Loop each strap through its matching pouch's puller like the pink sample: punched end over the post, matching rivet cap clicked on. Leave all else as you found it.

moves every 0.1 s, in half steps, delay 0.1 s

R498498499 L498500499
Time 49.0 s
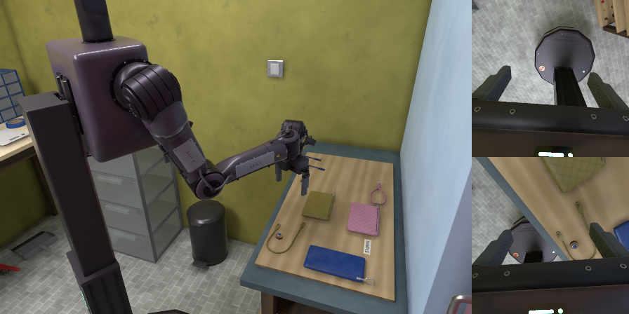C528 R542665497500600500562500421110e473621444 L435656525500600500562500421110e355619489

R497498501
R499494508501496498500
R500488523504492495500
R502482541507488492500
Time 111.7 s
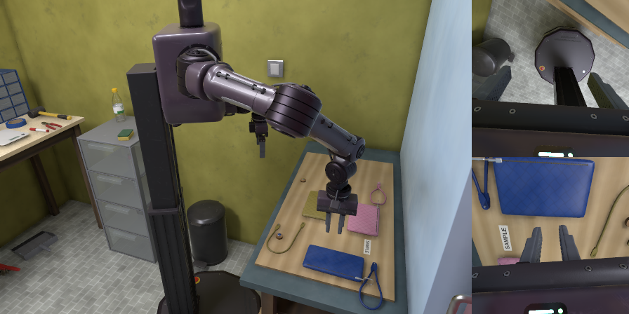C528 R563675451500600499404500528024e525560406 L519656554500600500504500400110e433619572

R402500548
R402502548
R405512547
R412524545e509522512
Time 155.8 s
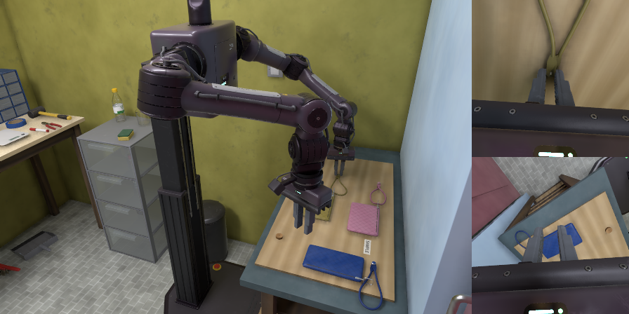C528 R535635405500600500437500578019e465545399 L605695564500600499402500521012e559584606

L497522501
L497524501
L497528501
L497532501
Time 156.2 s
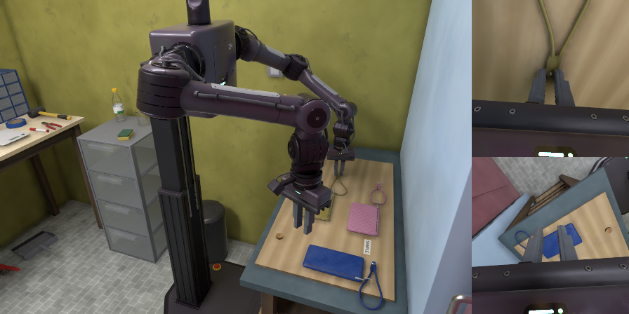C528 R535635405500600500437500577019e466545399 L605695564500600499402500520012e559585605

hold
hold
L497524501
L497514501
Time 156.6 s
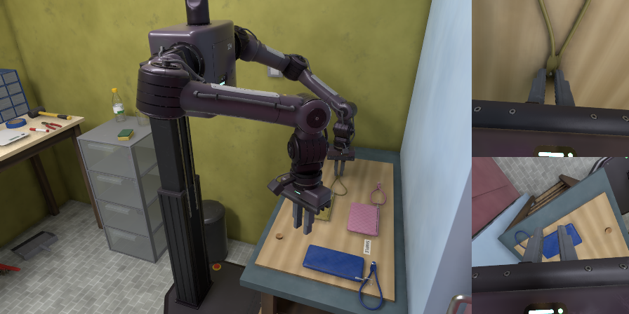C528 R535635405500600500437500577019e466545399 L605695564500600499402500521012e559585605

L497506501
L497498501
L497490501
L496482501
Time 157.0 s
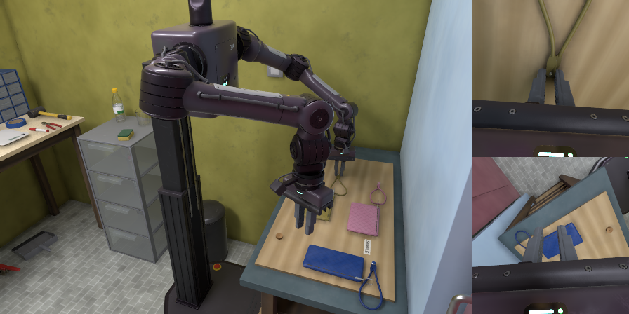C528 R536635405500600500437500578019e465545399 L605695564500600500402500521012e559584606

L495484502
hold
L497498501
hold
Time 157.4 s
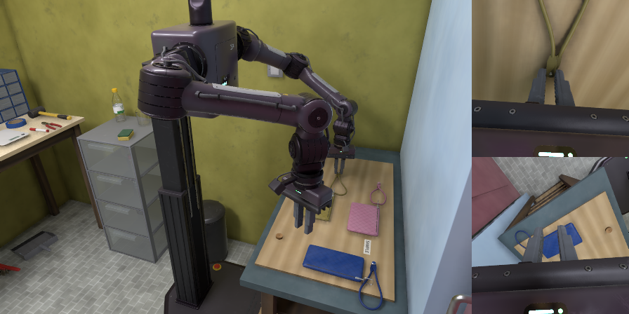C528 R536635405500600500437500578019e465545399 L604693564500600500402500521012e559583607

hold
hold
L497502501
L497508501
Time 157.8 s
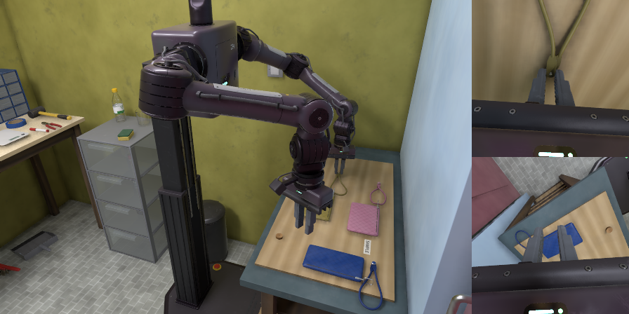C528 R536635405500600500437500577019e465545399 L605693564500600500402500521012e559583607

L497510501
L497508501500500500510
L497504501500500500508
hold
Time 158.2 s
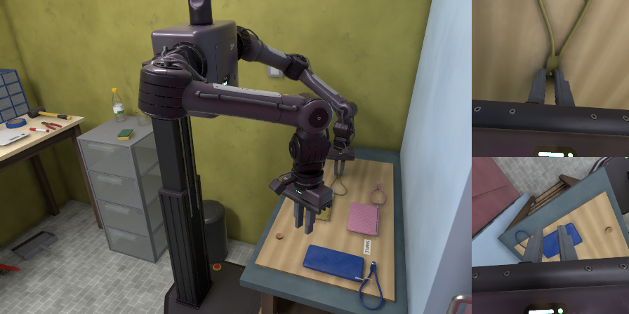C528 R536635405500600500437500577019e465545399 L605695564500600500402500521016e559584606

hold
L497494501
L497474501
L494452500498500499504
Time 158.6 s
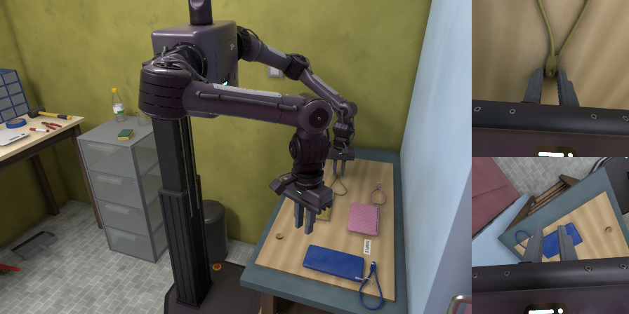C528 R536635405500600500437500577019e465545399 L604693564500600500402500521020e559583607

L478432496e503466529
L456424493
L422442487
L396470482
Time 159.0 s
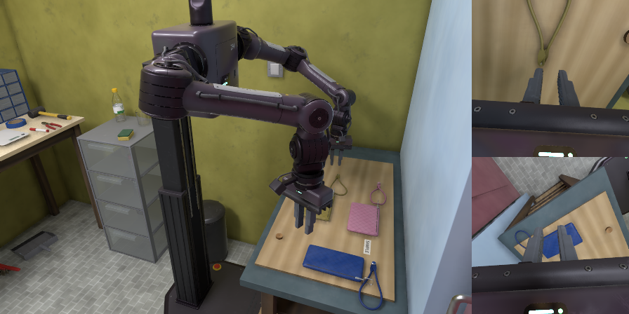C528 R536635405500600500437500577019e465545399 L595679562501600499402501521024e556576617

L385490478
L387500477
L405522481
L426544487
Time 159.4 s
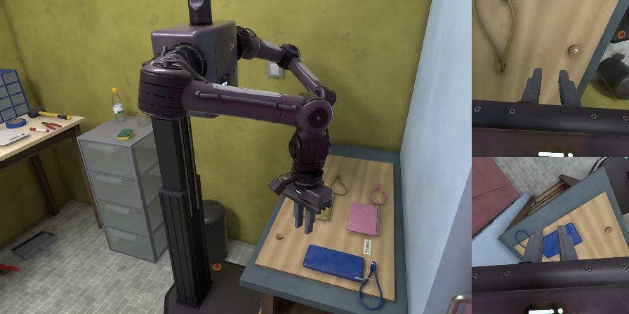C528 R536635405500600500437500578019e465545399 L571679557501600499402501521024e552578622

L454546492
L477536498
L491520501
L496504501500500500500
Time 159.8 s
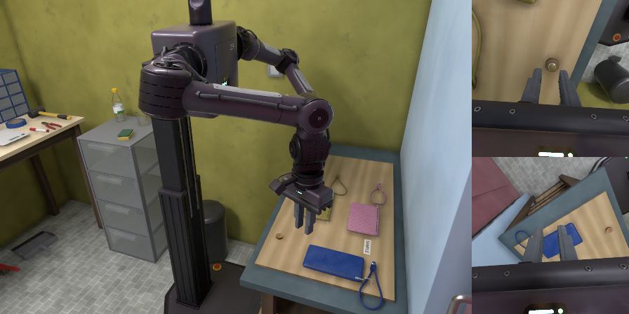C528 R536635405500600500437500577019e465545399 L565687556500600499402500521024e551582621

hold
hold
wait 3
L500500500
hold
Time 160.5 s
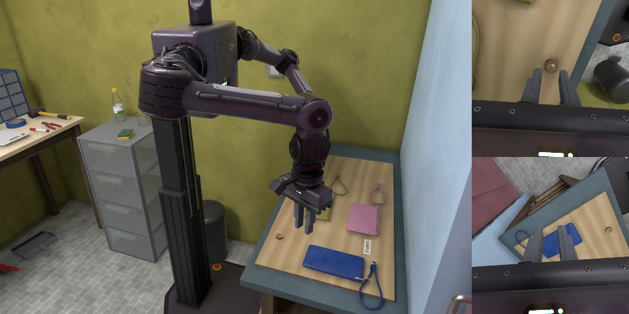C528 R536635405500600500437500578019e465545399 L565687556500600499402500521024e551582621

hold
hold
L497512503
L497524503
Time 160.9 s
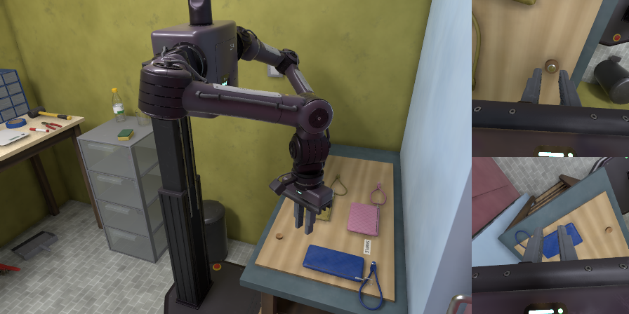C528 R536635405500600500437500577019e465545399 L565688556500600499402500521024e551582620

L495524502
L496518501
L497516501
L499514502
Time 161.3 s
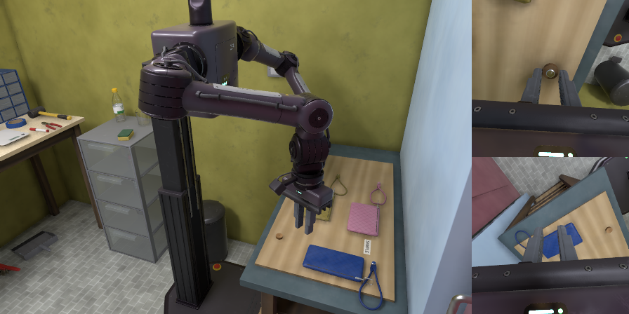C528 R536635405500600500437500577019e465545399 L565693556500600499402500521024e551584619

L499508502
hold
hold
L497500501500500500476
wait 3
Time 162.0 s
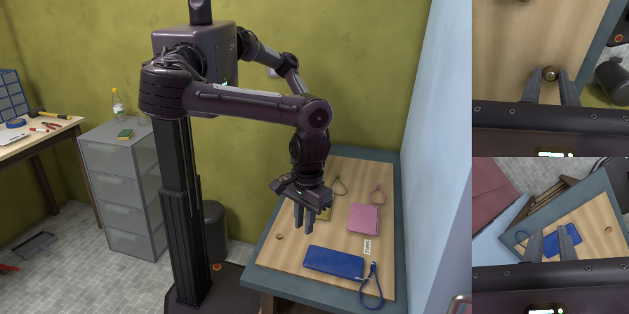C528 R536635405500600500437500577019e465545399 L565694556500600499402500521024e551585619

hold
hold
hold
hold
L499478502e509486499
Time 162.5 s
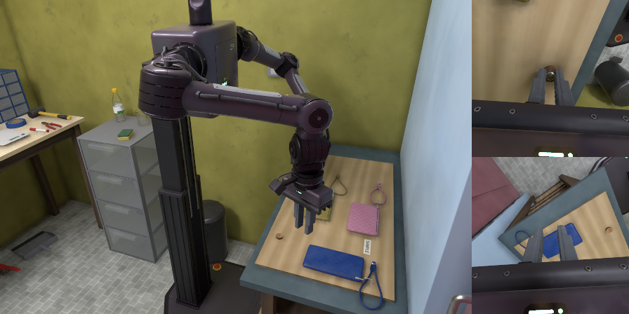C528 R536635405500600500437500577019e465545399 L565694556500600499402500521012e551585619

L504458501e509478505
L526446505
L548448508
L574468511
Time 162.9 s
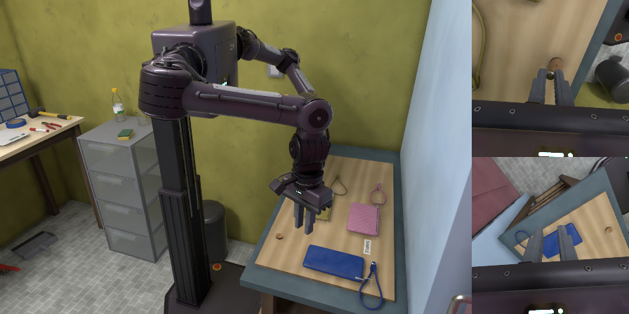C528 R536635405500600500437500577019e465545399 L570684557500600499402500521012e552579621

L595492512
L602504513500502500500
L599506514
L585514513
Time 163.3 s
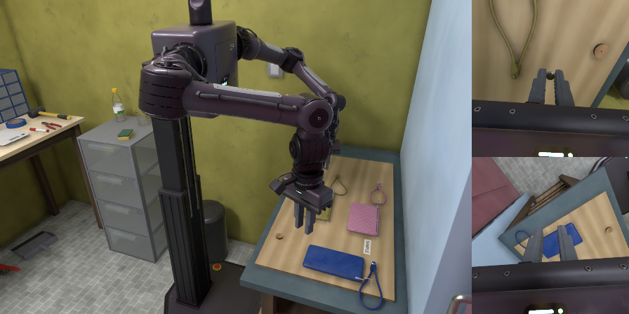C528 R536635405500600500437500577019e465545399 L593684559499600499402499521012e557579615

L566522511
L544522507
L524520504
L509512503
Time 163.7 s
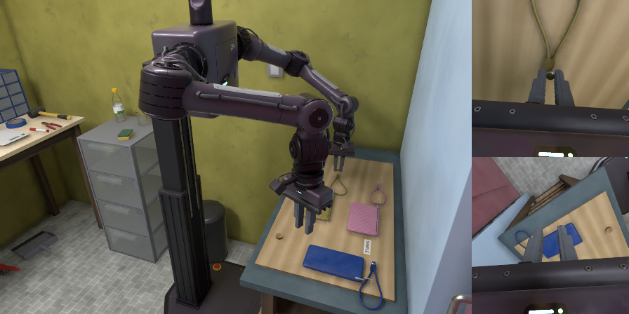C528 R536635405500600500437500577019e465545399 L604689561500600499402500522012e559582608

hold
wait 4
L496498501
hold
hold
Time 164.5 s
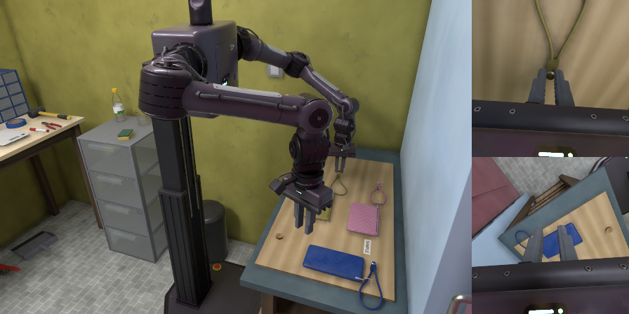C528 R536635405500600500437500578019e465545399 L604690561500600500402500521012e559582608

hold
L499504508
L501510515
L502510513
L500508506
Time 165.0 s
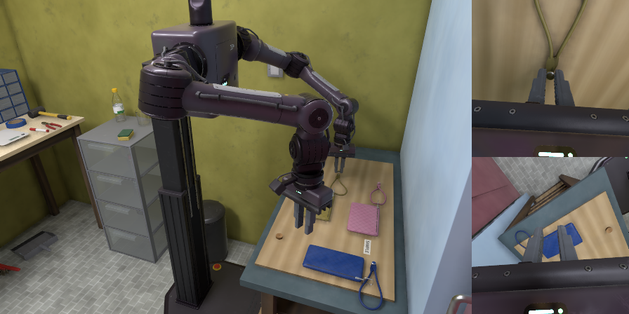C528 R536635405500600500437500577019e465545399 L604691563500600500402500521012e559583608

L497508501
L497508501
L497506501
L497506501
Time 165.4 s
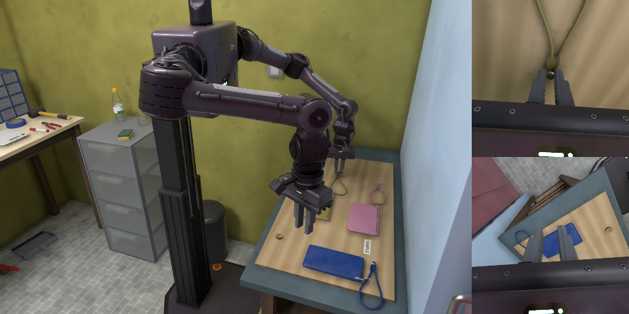C528 R536635405500600500437500577019e465545399 L604693563500600500402500521012e559583607

hold
hold
hold
L497504501
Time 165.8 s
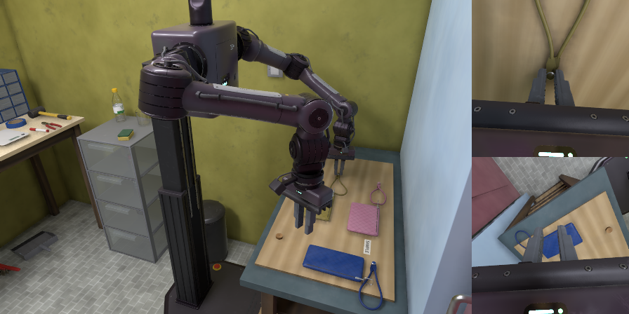C528 R536635405500600500437500577019e465545399 L604694563500600500402500521012e559584607

L497506501
L497510501
L497514501
L497516501
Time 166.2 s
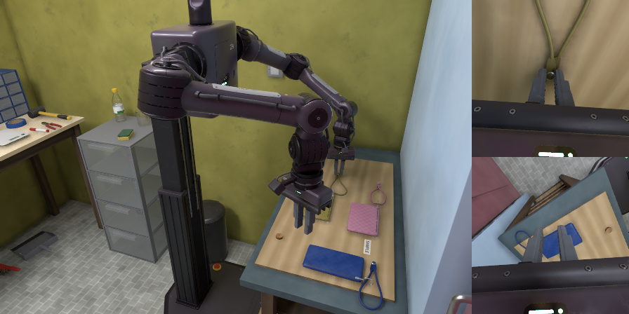C528 R536635405500600500437500578019e465545399 L604694563500600500402500521012e559584606

L497518501
L497522501
L497526501
hold
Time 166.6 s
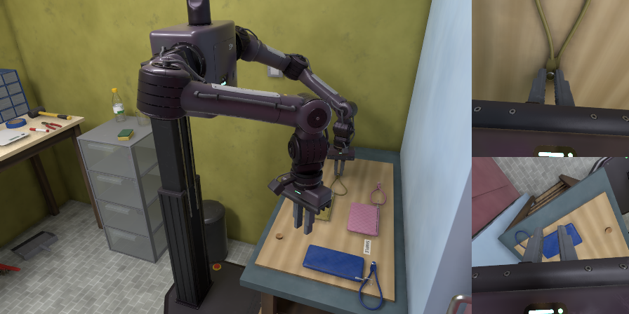C528 R535635405500600500437500577019e466545399 L604694563500600500402500521012e559584605

hold
L497518503
L497512503
L497504503
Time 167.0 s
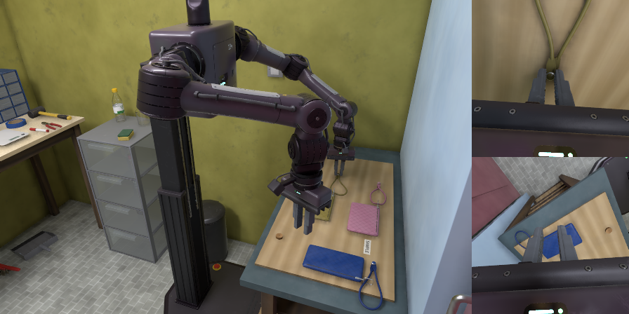C528 R536635405500600500437500577019e466545399 L604694563500600500402500521012e559584606

L497496501
L497490501
L497484503
L495486502
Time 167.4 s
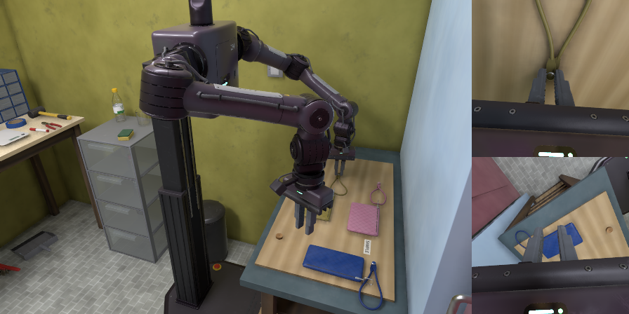C528 R536635405500600500437500578019e465545399 L605693563500600500402500521012e559583607

Le507492492
hold
hold
hold
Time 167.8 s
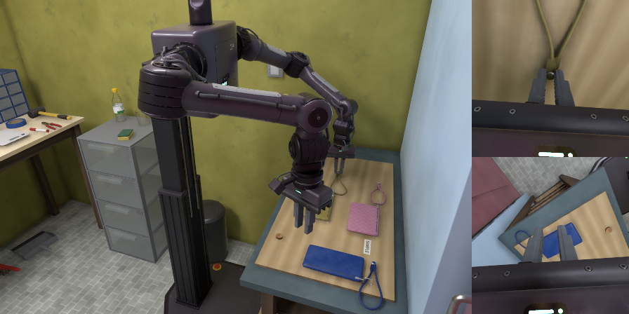C528 R536635405500600500437500578019e465545399 L604692563500600500402500521012e559582607

L497506501
L497512501500500500510
L497510501500500500508
hold
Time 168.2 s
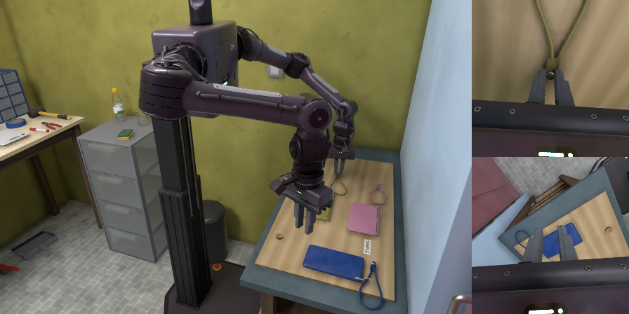C528 R536635405500600500437500577019e465545399 L604694563500600500402500521012e559583606

hold
hold
hold
L497494501
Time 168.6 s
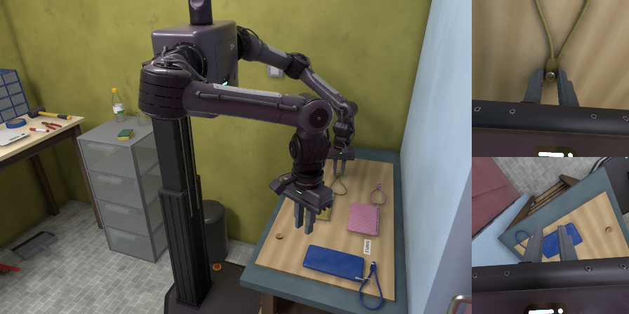C528 R536635405500600500437500578019e465545399 L604694563500600500402500521020e559583606

L498476499
L499454497500500500540
L496430492500500500540
L493412485500500500540
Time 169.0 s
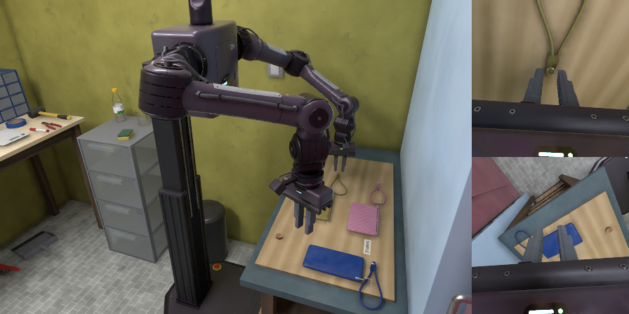C528 R536635405500600500437500577019e465545399 L604685562500600500402500522020e559579610

L492400474500500500540
L490398469500500500540
L490406467500500500540e515466495
L491420471500500500540e519458488
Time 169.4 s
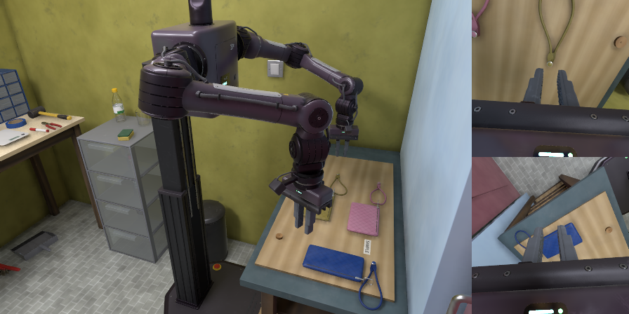C528 R536635405500600500437500578019e465545399 L603663555501600499402501522020e561571613

L492442480499500502540e518460485
L495464490499500502540e513472488
L498482495500500500526e508486490
hold
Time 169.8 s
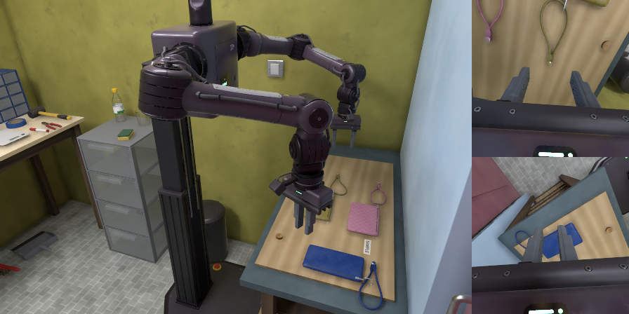C528 R536635405500600500437500577019e465545399 L602654552500600499402500521060e563565612

hold
hold
hold
hold
